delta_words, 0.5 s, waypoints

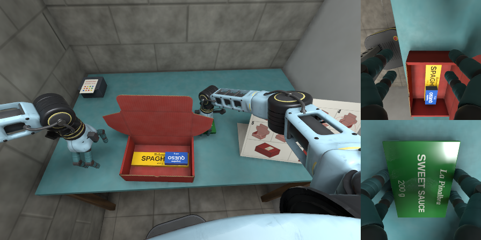R 120 692 465, 0 100 0, 5 0 -100, 84, tips 19 -50 131, 19 51 131, -19 51 131, -19 -49 131. L -290 508 232, 0 100 0, 2 0 100, 76, tips 19 46 131, 19 -46 131, -19 -46 131, -19 46 131. Base. Head -15 54. Camera 1510, 0 81 59, 100 0 0

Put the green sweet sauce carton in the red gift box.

R up 35 cw 1 close 21t500528498i500458495m500457494r500542494 L right 1 down 1 ccw 1 open 1t500500500i500500500m500500500r500501500 B500500500 E501500
